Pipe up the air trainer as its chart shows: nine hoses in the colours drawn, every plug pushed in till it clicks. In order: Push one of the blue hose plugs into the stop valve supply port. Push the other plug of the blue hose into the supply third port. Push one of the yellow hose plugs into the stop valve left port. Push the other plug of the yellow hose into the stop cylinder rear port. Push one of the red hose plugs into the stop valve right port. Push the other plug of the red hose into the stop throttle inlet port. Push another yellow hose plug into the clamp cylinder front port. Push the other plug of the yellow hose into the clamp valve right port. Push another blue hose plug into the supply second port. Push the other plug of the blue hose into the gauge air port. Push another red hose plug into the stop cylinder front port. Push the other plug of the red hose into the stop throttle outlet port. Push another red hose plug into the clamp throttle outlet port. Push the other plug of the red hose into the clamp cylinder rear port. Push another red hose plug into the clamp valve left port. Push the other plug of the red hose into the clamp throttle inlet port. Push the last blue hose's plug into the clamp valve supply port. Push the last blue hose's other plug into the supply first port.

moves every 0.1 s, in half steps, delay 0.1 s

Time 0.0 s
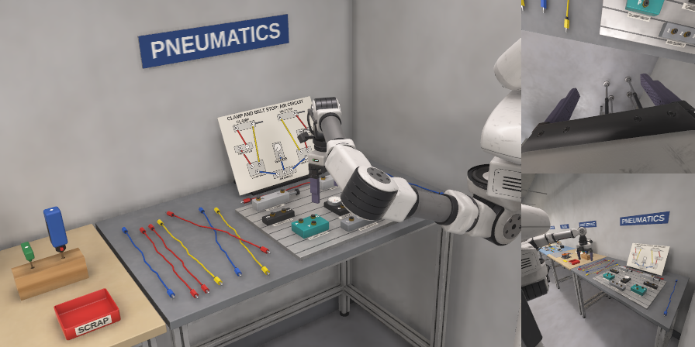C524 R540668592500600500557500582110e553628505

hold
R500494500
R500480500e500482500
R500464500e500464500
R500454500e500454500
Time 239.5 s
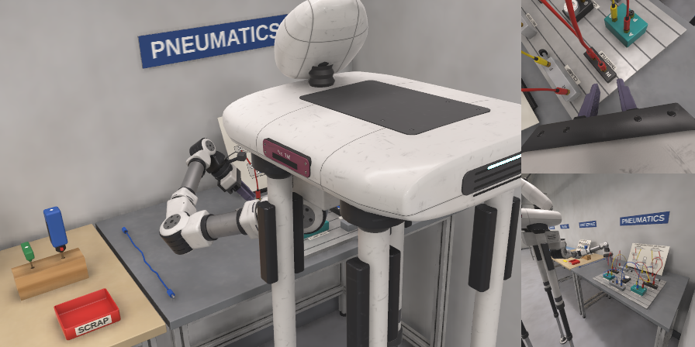C524 R482699657559581497493501400032e442675571

R417442484507580529500e491340541
R415440484511582528500e501336527
R416442480516582527500e508350510
R420448473518584525500e510366486
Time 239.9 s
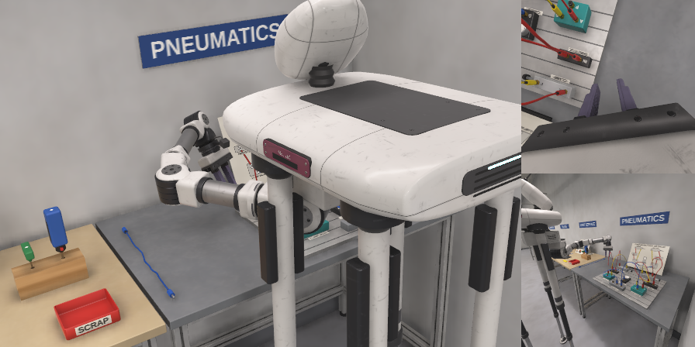C524 R464686653533591476439501421032e441642577

R422456465522584520500e501400459
R428470452525584515500
R431480440528584512500
R436488429531584508500
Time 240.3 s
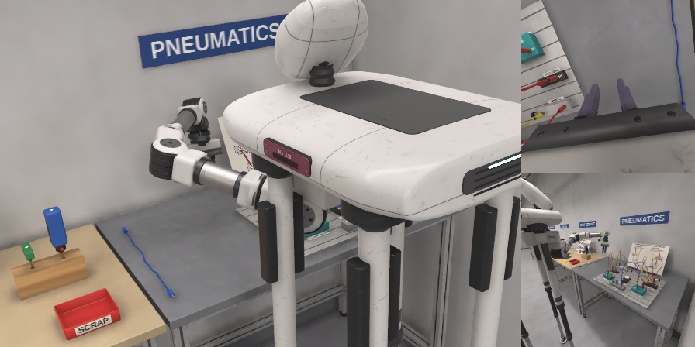C524 R449679643506598481404501471032e439628564

R440494420530582504500
R444498415529582499500
R444500415528584495500
R443500417528584489500
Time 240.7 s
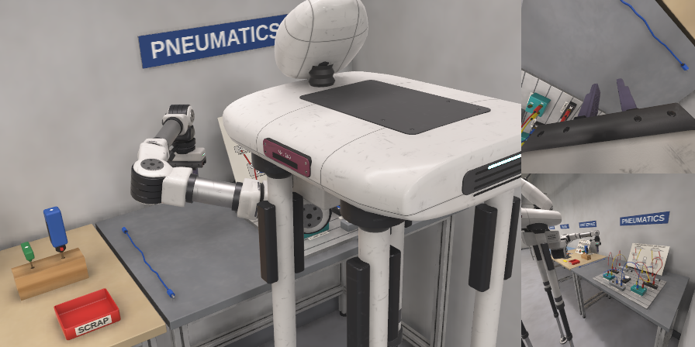C524 R437678625501600502405500532032e434634535

R443502417527584484500
R452510417524584481500
R462520416520582478500
R476532419515584475500e511542451
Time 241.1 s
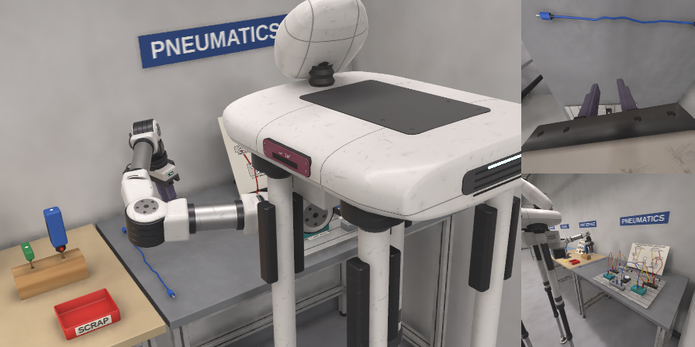C524 R427680607520597515440500580032e436649515

R488544420511584474500
R500554421507584473500e511472474
R510564422504584470500e506438485
R511564420498582470500e499438510
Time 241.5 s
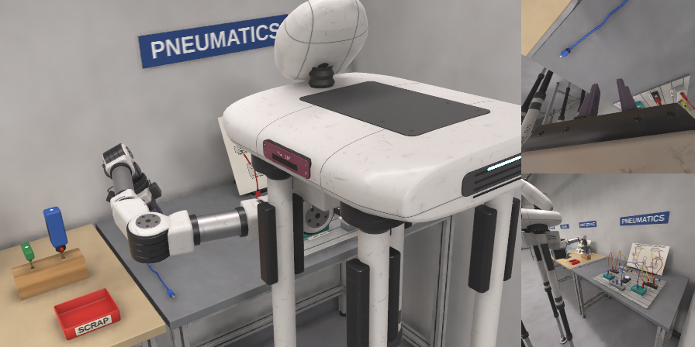C524 R426690593542591504490500600032e438650509

R514566423496584470500e494448531
R514570423491582473500e492450545
R513564429488576476500e491462551
R510560439487564480500e492490539
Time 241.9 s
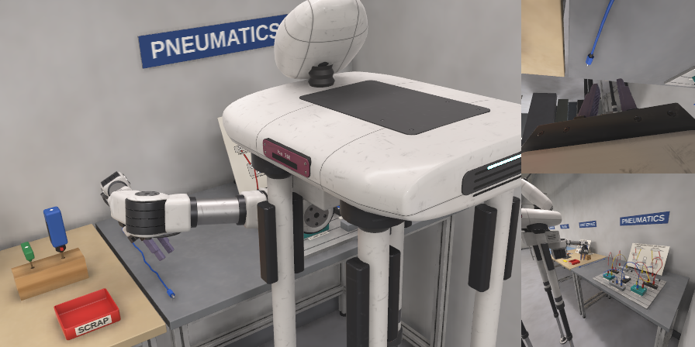C524 R429706575553578466554500584032e437636516

R506556452490552485500e491504535
R505548466492538492500e494496530
R503538480495524497500e496498524
R503526490496510499500
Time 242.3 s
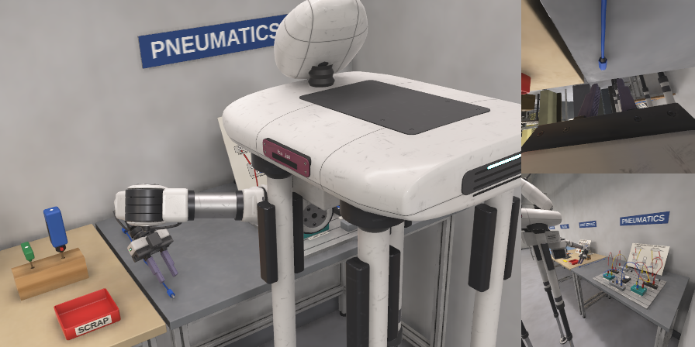C524 R430715567547571448575499566032e436637522

R501516498
R500508500500500500500
hold
hold
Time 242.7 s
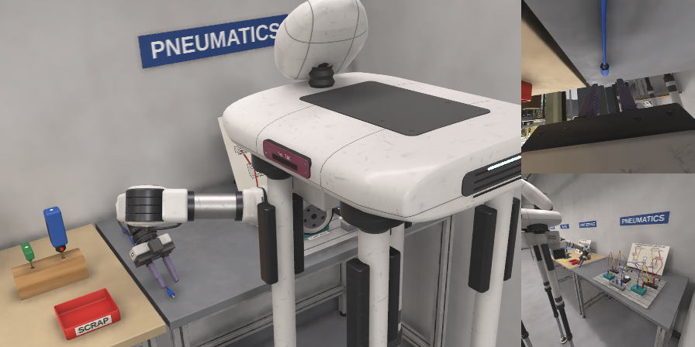C524 R431718567546570446576500564032e435638523

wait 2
R499506502499500502503
R498514501499502502500
R498522499
R498526499
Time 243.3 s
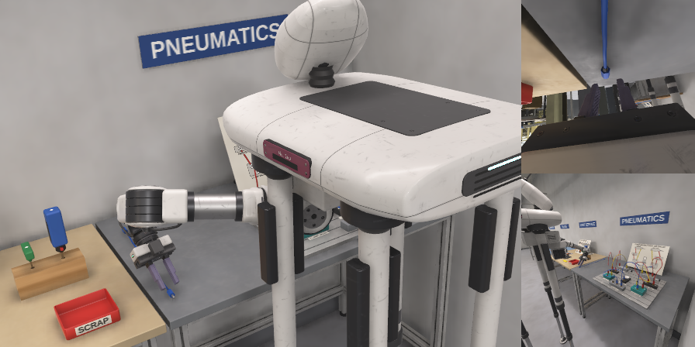C524 R430720567545571445577500564035e435639524

R500524500
R500518500
R500514500
R500510500502500501500
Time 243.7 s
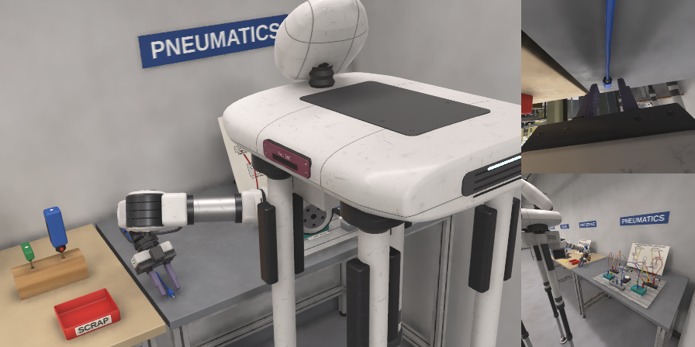C524 R430725567545570445577500564035e434642525

R500506500
hold
hold
R500500500500500500466
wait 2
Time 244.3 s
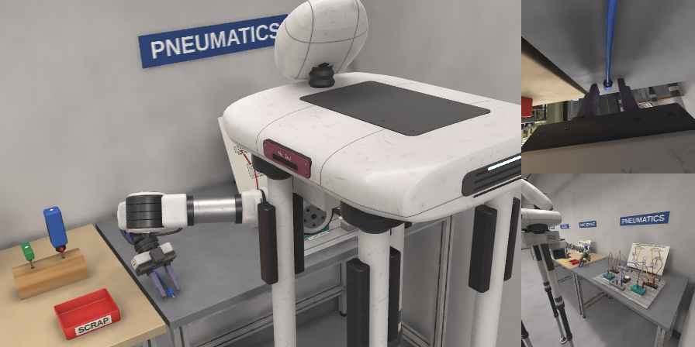C524 R430726567545571446577500564035e434643524

hold
hold
R500498500
R500492500
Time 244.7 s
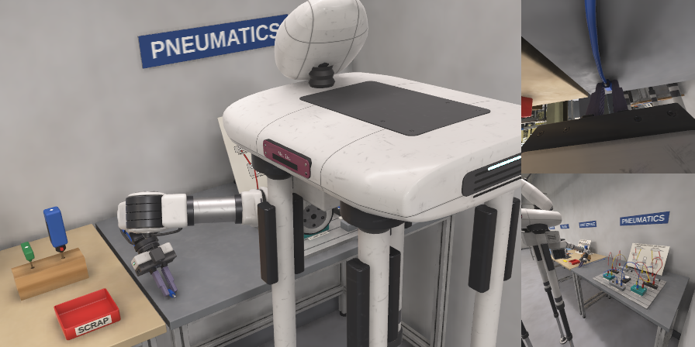C524 R430726567545571446577500564015e434642524

R500486500
R500478500
R500474500
R500482500
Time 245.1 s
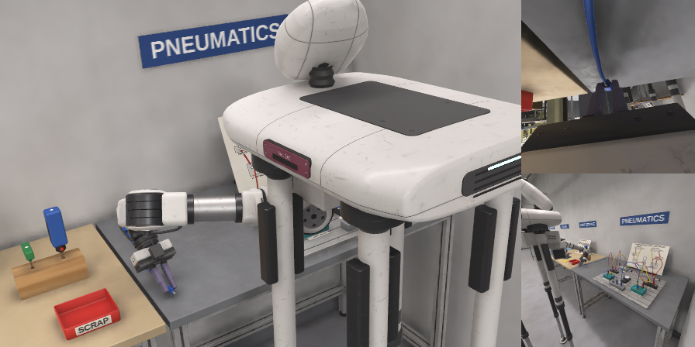C524 R430722567545571446577500564015e435641524

hold
hold
hold
R500492500
R502482501
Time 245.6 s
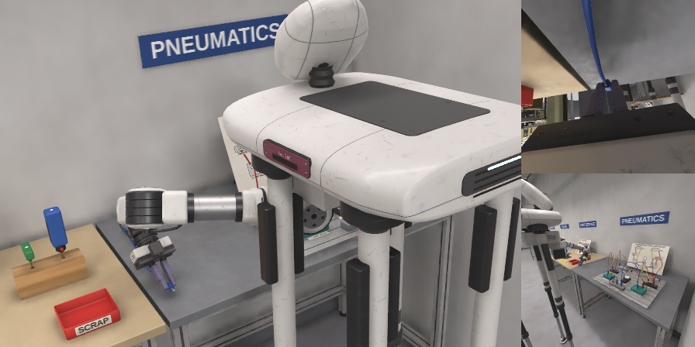C524 R430720567545571446577500564015e435639523

R509468506503500503500
R517456513507498506500
R530438520513498512500
R544424530519496515500
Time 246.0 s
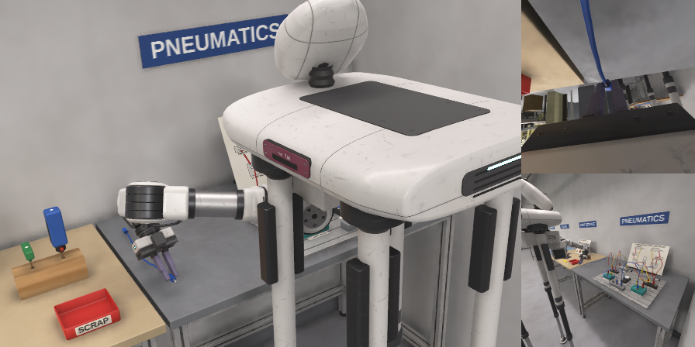C524 R434711569542576450577500564015e437632520

R556414540524494519500e530424465
R566412547527494522500e530442458
R575414553529494524500e526466455
R580424556531494525500e515500460
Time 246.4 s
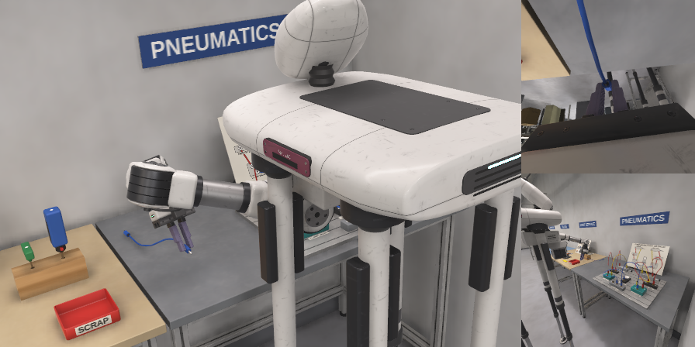C524 R447693579529590467574501567015e443620511

R586438560531494525500e510498478
R591452563531494525500e499508498
R598470569530494527500e490504520
R601484572530494527500e479514546
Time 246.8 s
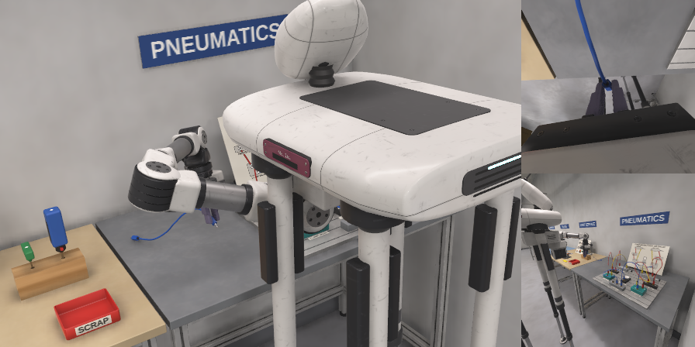C524 R466682592511599488571501570015e443620510

R605494573530494527500e481498573
R606498576530494527500e475498601
R608500576530496529500e476504638
R606504576530498529500e486510668
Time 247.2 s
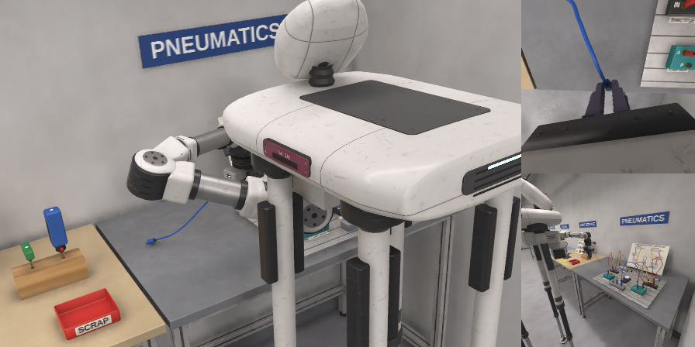C524 R485681606492599506568501573015e440620524

R605512573530500529500e511490683
R603520571528500528500e547458688
R596528567528500528500e578444682
R591536563528500528500e590484685
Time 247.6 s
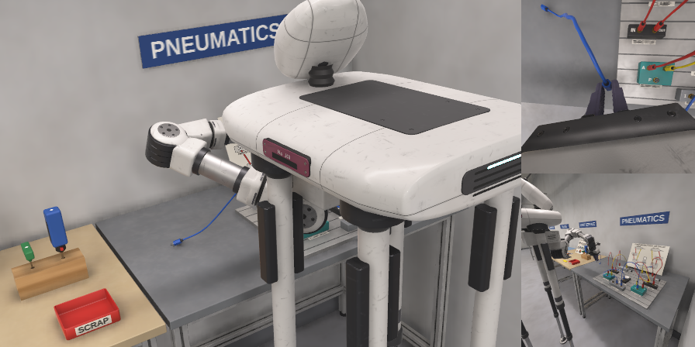C524 R509685623468591528568501573015e447613571

R586546560526500526500e596530683
R582556557524500525500e615536667
R570558549521500522500e618530633
R556556540518500519500
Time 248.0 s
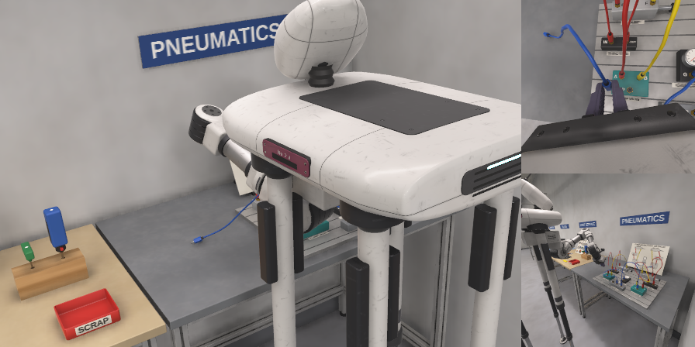C524 R525695634455579542568500574015e463618599

R537550526511500513500
R523540516506500508500
R511528507503500503500
R503518503
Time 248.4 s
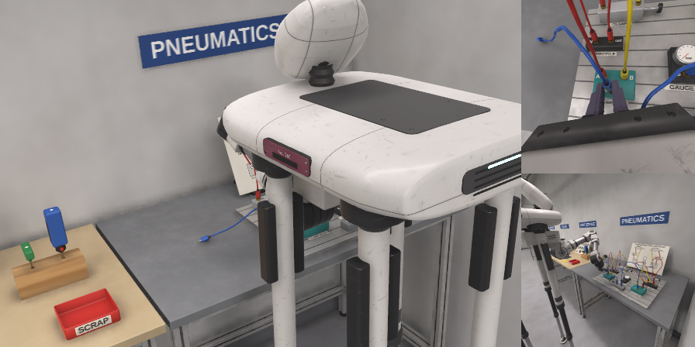C524 R533705639448571548568500574015e481625616

hold
hold
R498500499
hold
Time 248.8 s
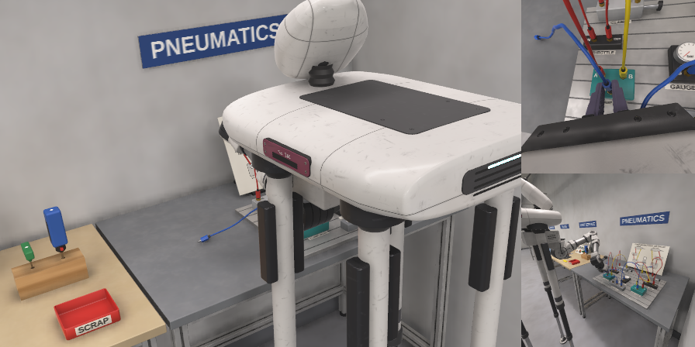C524 R533706639448571548568500574015e482625616

hold
hold
hold
hold
R502506501
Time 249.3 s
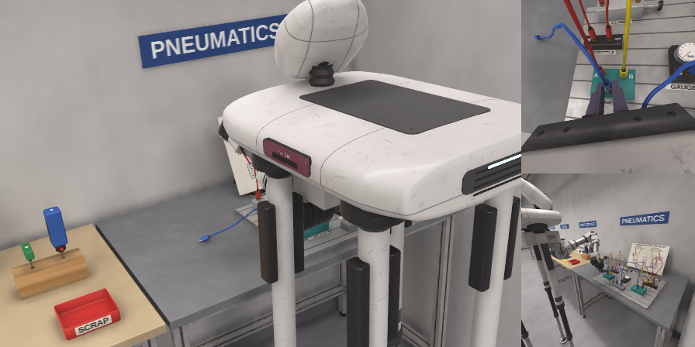C524 R532706639448571548568500574015e481625616

R502512501
R502516501
R500516500
R500514500
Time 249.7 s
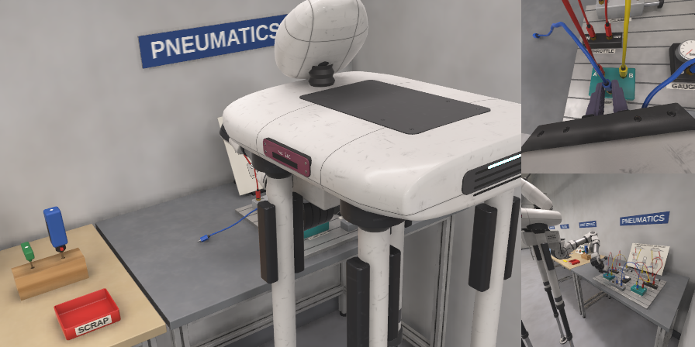C524 R533708639448571548568500574015e482627617

R500512500
R499510502
hold
hold
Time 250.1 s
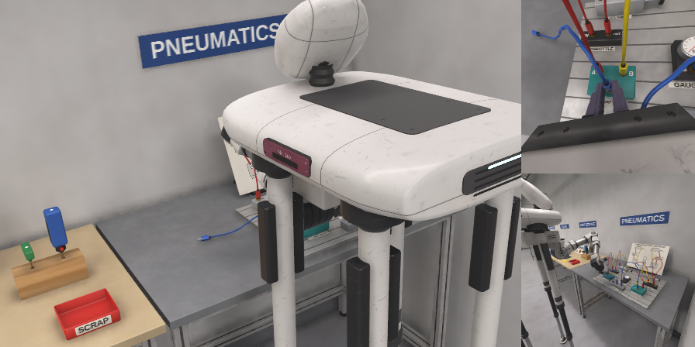C524 R533710639448571548568500574015e483628618

hold
hold
R499506502
R499510502
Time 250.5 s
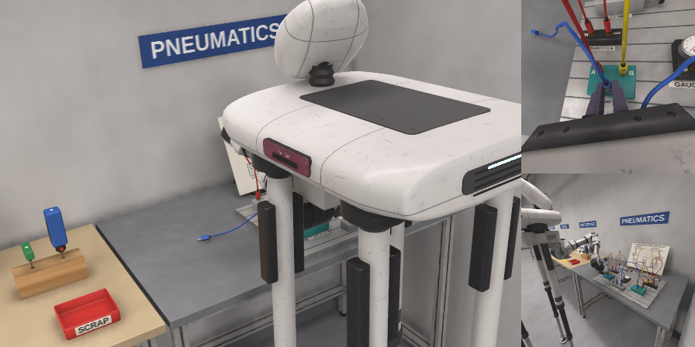C524 R533710639448571548568500574015e483628618

R499516502500502500500
R499524502
R498528501
R498526501
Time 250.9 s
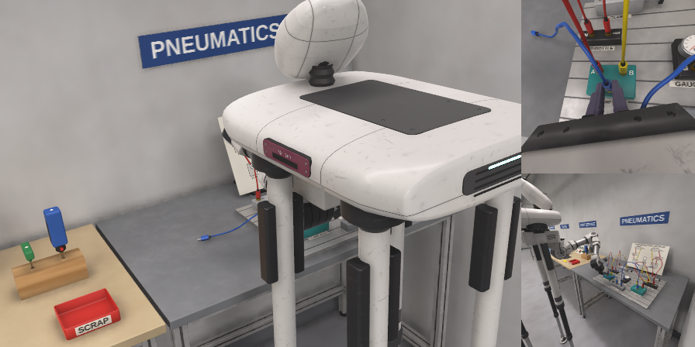C524 R533712639447569549568500573015e484629619

R499518502
R499510502
R498504501
R498498501
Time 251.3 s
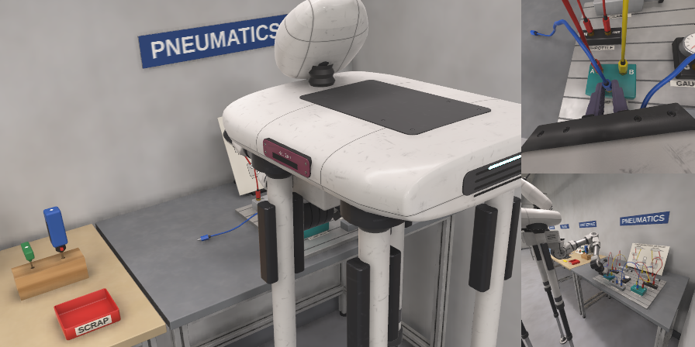C524 R533712639448570549568500573015e484629619

hold
hold
hold
R499498502500498500517
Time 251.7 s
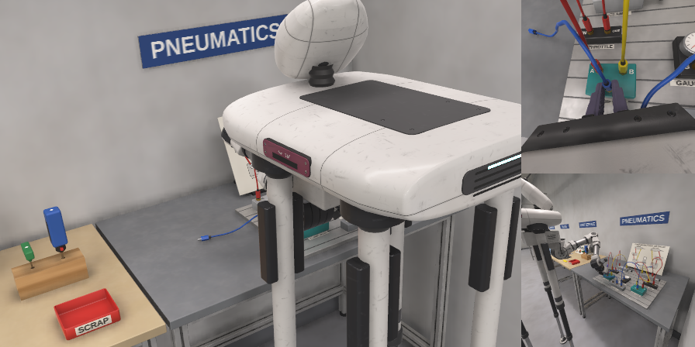C524 R533712639449571548568500573015e483629618

R499500502
hold
R501500498
R502496494
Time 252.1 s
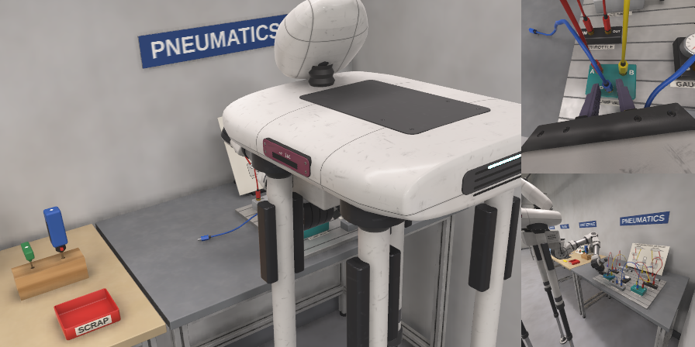C524 R533712640448571548568500574032e483629618

R503488490
R504476485498496499500
R506464477495490495500
R504450470491478487500
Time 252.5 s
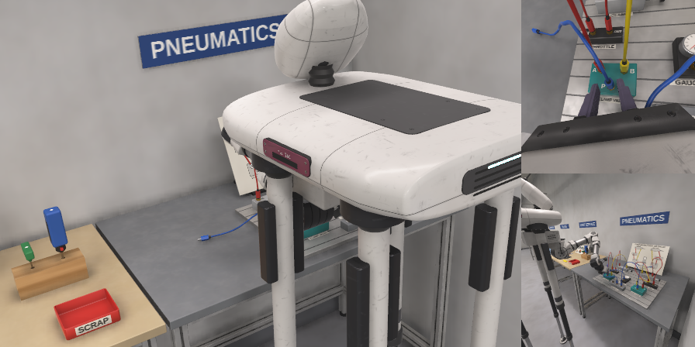C524 R533708637448572546566500575032e482626617

R500440467487466480500e459490475
R492432467481454470500e442494460
R485430469479442461500e431470440
R480430474482436452500e413472421
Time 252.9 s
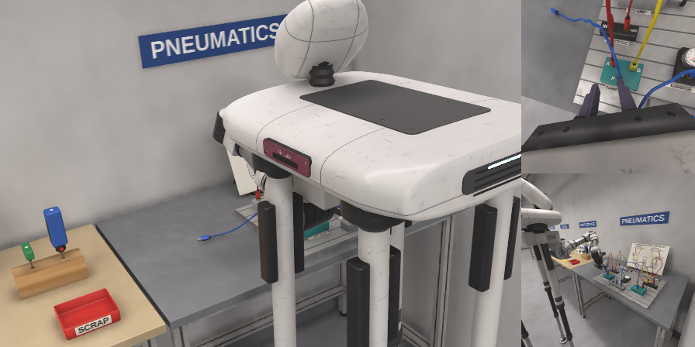C524 R533697631451582528548499588032e475625612

R475432479486434444500
R467436485492434438500
R459440491498434437500
R447448496505434443500
